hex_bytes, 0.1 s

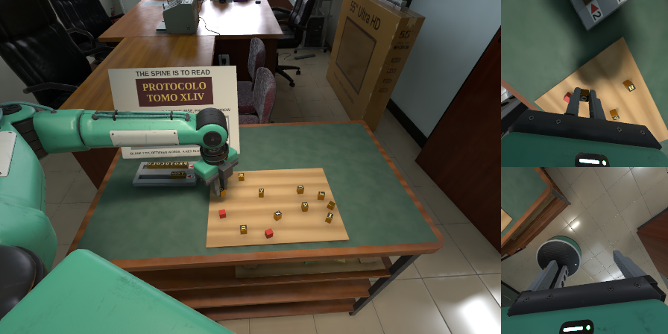R 522 276 61, 0 100 0, 91 0 -42, 110. L -88 532 447, 0 100 0, 68 0 73, 17. Base. Head 25 45. Camera 600, 0 71 71, 100 0 0

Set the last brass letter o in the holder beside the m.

80080080080080080000095E7B780780C8026CAE58800800800800800
